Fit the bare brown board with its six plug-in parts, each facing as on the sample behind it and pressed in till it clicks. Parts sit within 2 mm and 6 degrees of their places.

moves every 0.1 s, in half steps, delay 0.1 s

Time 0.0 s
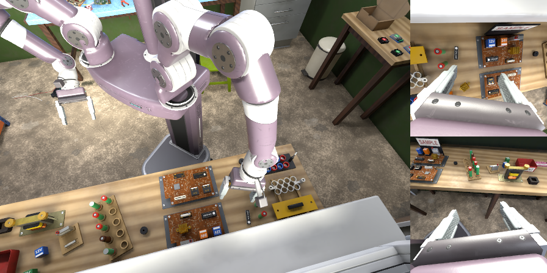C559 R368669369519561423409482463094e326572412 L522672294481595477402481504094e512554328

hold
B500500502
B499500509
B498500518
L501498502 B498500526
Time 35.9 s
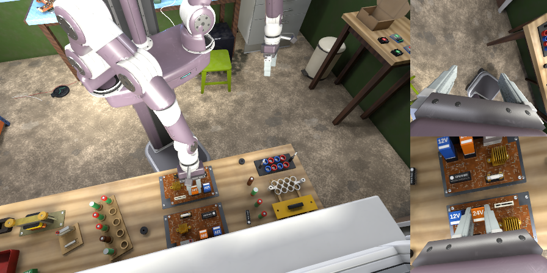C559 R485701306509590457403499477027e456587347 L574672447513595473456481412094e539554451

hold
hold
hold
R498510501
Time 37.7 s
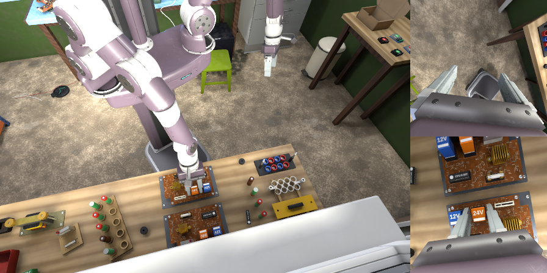C559 R485700306510591459403500477044e455585347 L574672446513595473456481412094e539554451

R471434492500508500500
R444434484501518502500
R419450475501526502500
R401468469500530500500
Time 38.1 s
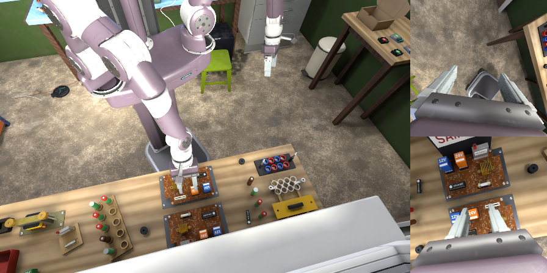C559 R478688303507591459401500485044e451575347 L574672446513595473456481412094e539554451

R391484466500532500500
R390492467499532503500
R390498467499532503500e456492477
R391500466500532500500e456494472
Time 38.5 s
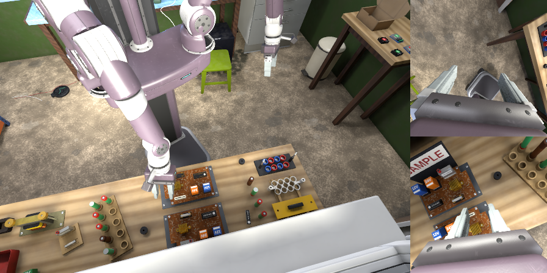C559 R456685296497591458400500507044e440570344 L574672446513595473456481412094e539554451

R390500467500530500500e453496474
R390500467501530502500
R388500468499532503500
R388500468499532503500
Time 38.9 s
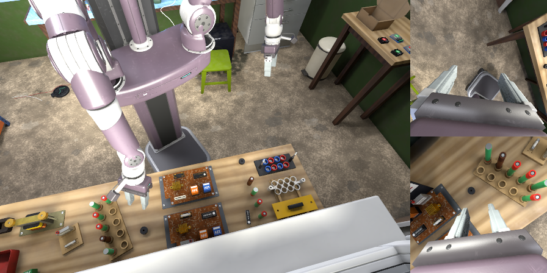C559 R430685288488591461405501532044e428569337 L574672446513595473456481412094e539554451

R390500467499532503500
R390498467501532502500
R390498467501530502500
R390500469498530501500
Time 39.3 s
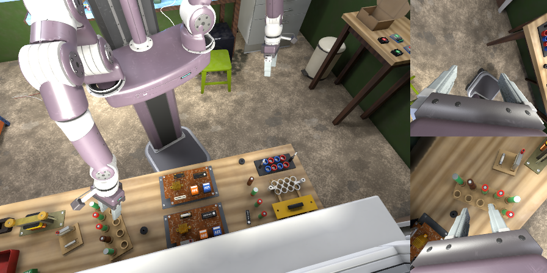C559 R410685282480591464413500549044e420569332 L574672446513595473456481412094e539554451

R392500468498532501500
R393500470501532502500
R392502468501532502500
R392504468501530502500
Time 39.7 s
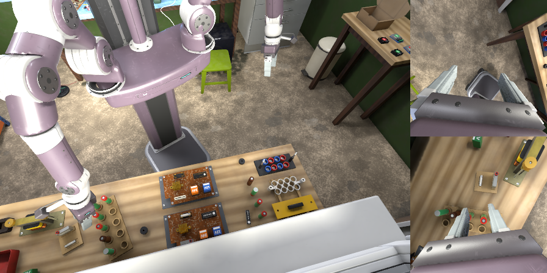C559 R388685275473591470426500568044e409570324 L574672446513595473456481412094e539554451

R397510470501530502500
R408518475498528501500
R435528483498524501500
R464534491499518503500
